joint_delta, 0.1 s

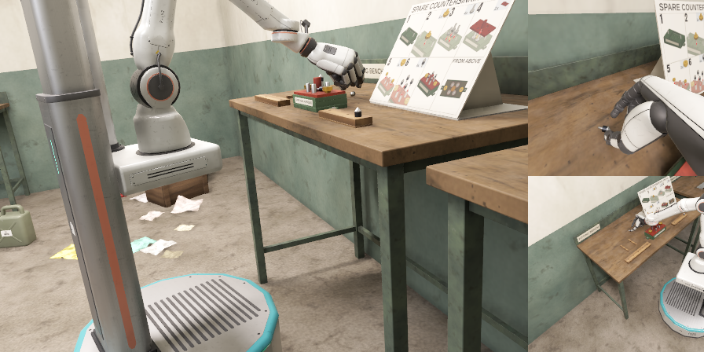R joints 6 10 120 -91 20 143, 706 -98 902, 53 22 -82, 43 -90 4, 16, tips 21 40 177, 27 92 178, 5 62 106, -14 57 94, -31 55 85. Torso joints 400. Base. Camera -375 -1227 1058, 50 82 -28, 83 -55 -11

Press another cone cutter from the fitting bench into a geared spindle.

R496507497488503513501t500500500i501501500m499500500r500500500l500500501
